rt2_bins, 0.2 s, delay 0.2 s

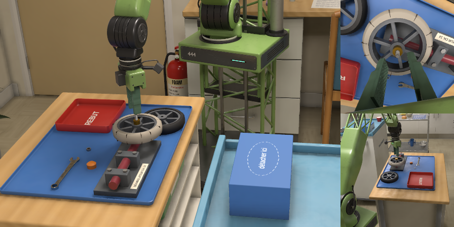R 825 104 879, 0 0 -100, 60 80 0, 34. Base. Camera 2039 1010 1600, -75 -49 -44, -52 85 -6

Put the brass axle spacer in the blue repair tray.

0 128 128 126 128 128 128 171 128 128 128
